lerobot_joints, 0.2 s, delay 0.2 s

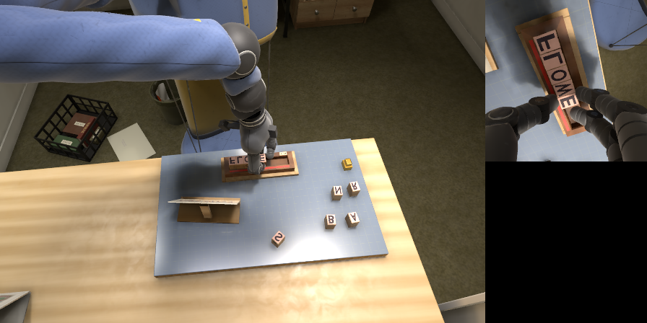R joints 115 39 -117 133 -61 6 46, 567 -112 878, 2 15 -99, -71 70 9, 17, tips 0 -21 177, 15 21 179, -15 17 177. Torso joints 592. Camera 944 -335 1572, -48 21 -85, 46 89 -4
{"j1.pos": 115.1, "j2.pos": 38.7, "j3.pos": -116.6, "j4.pos": 132.6, "j5.pos": -61.2, "j6.pos": 6.1, "j7.pos": 46.2, "grip.pos": 11, "thumb_x.pos": 0.0, "thumb_y.pos": -20.9, "thumb_z.pos": 177.0, "index_x.pos": 15.2, "index_y.pos": 21.4, "index_z.pos": 179.1, "middle_x.pos": -15.2, "middle_y.pos": 16.5, "middle_z.pos": 177.2, "t1.pos": 592.1}

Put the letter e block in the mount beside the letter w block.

{"j1.pos": 115.1, "j2.pos": 38.7, "j3.pos": -116.6, "j4.pos": 132.6, "j5.pos": -61.2, "j6.pos": 6.0, "j7.pos": 46.2, "grip.pos": 20, "thumb_x.pos": 0.0, "thumb_y.pos": -28.3, "thumb_z.pos": 176.2, "index_x.pos": 15.2, "index_y.pos": 27.9, "index_z.pos": 178.4, "middle_x.pos": -15.2, "middle_y.pos": 23.5, "middle_z.pos": 177.2, "t1.pos": 592.1}
